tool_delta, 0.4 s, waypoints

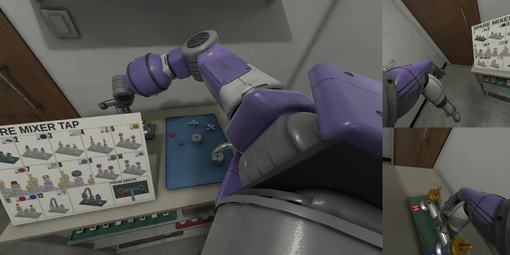R -314 393 483, 0 100 1, -67 0 74, 38, tips 15 20 125, 24 73 126, 6 74 126, -10 40 66. L -423 164 -171, 0 100 0, 86 0 -51, 96, tips 15 12 123, 21 -106 124, 4 -106 125, -13 -107 122. Base. Head -60 43. Camera 484, 0 68 74, 100 0 0

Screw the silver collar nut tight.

R500501500501501555482t501520495i499490498m499490497r500500497 L500500500500500500500 B500500500 E501500
